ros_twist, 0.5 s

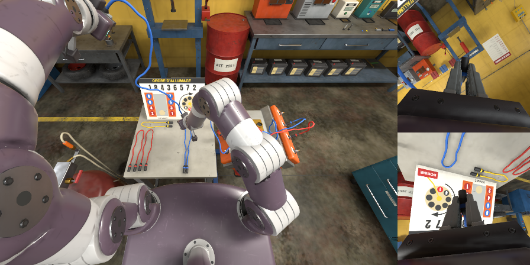R 525 85 1068, 59 29 -75, -52 85 -8, 15. L 498 263 1578, 92 15 -35, 15 71 69, 15. Base. Head 0 57. Camera 13 2 1748, 54 0 -84, 0 -100 0

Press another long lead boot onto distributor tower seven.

right_twist: {linear: {x: -0.007, y: -0.020, z: 0.135}, angular: {x: -0.05, y: 0.25, z: -0.01}}
right_gripper: {position: 0.000}
left_twist: {linear: {x: -0.009, y: -0.044, z: -0.120}, angular: {x: -0.32, y: 0.18, z: 0.05}}
left_gripper: {position: 0.000}
cmd_vel: {linear: {x: 0.000, y: 0.000}, angular: {z: 0.000}}
head: {pan: 0.00, tilt: 0.00}
